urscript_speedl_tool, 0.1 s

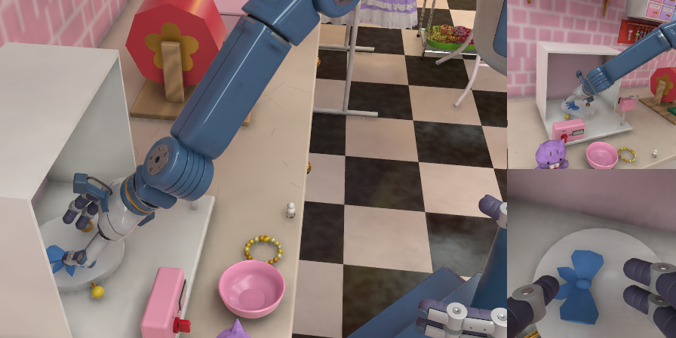R -265 668 640, -73 67 11, -4 -21 98, 49, tips 0 -34 146, 12 32 147, -12 32 147. L 195 409 368, -82 6 57, 56 -8 82, 126, tips 0 75 145, 12 -74 147, -12 -74 147. Camera 1592, 0 64 77, 100 -1 0

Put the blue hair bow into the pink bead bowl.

speedl(in_tool([0.006, -0.013, 0.042, -0.01, -0.05, -0.04]), a=5) # right
rq_move(156) # right
set_thumb([0.000, 0.000, 0.000]) # right
set_index([0.000, 0.000, 0.000]) # right
set_middle([0.000, 0.000, 0.000]) # right
speedl(in_tool([0.000, 0.000, 0.000, 0.00, 0.00, 0.00]), a=5) # left
rq_move(0) # left
set_thumb([0.000, 0.000, 0.000]) # left
set_index([0.000, 0.000, 0.000]) # left
set_middle([0.000, 0.000, 0.000]) # left
